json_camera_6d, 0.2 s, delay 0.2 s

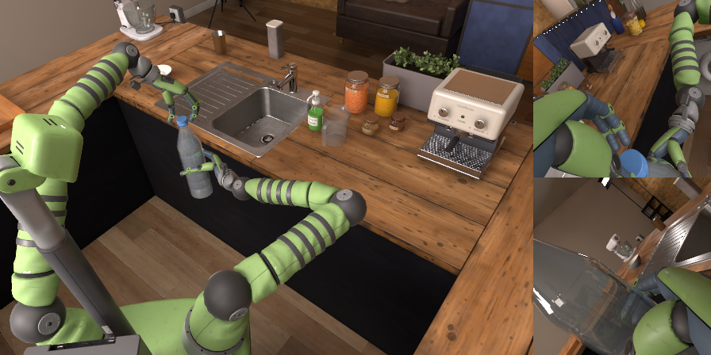R -285 -45 1425, -98 2 21, 13 -71 69, 73, tips 10 2 147, 22 89 144, 5 90 145. L -283 -198 1301, 8 72 69, -99 13 -2, 57, tips 15 -5 146, 23 -77 144, 6 -77 144. Camera 1110, -8 -72 -69
{"right": {"position": [-0.285, -0.045, 1.425], "rotation": [-0.164, -0.703, -0.692, 0.132, -0.711, 0.691], "gripper": 0.073, "thumb": [0.010, 0.002, 0.147], "index": [0.022, 0.089, 0.144], "middle": [0.005, 0.090, 0.145]}, "left": {"position": [-0.283, -0.198, 1.301], "rotation": [0.104, 0.685, -0.721, -0.991, 0.129, -0.021], "gripper": 0.057, "thumb": [0.015, -0.005, 0.146], "index": [0.023, -0.077, 0.144], "middle": [0.006, -0.077, 0.144]}}

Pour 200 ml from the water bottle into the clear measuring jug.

{"right": {"position": [-0.285, -0.047, 1.424], "rotation": [-0.172, -0.698, -0.696, 0.130, -0.716, 0.686], "gripper": 0.058, "thumb": [0.016, 0.036, 0.149], "index": [0.021, 0.058, 0.138], "middle": [0.006, 0.073, 0.141]}, "left": {"position": [-0.284, -0.199, 1.303], "rotation": [-0.157, 0.688, -0.708, -0.985, -0.053, 0.166], "gripper": 0.057, "thumb": [0.015, -0.005, 0.146], "index": [0.023, -0.077, 0.144], "middle": [0.006, -0.077, 0.144]}}
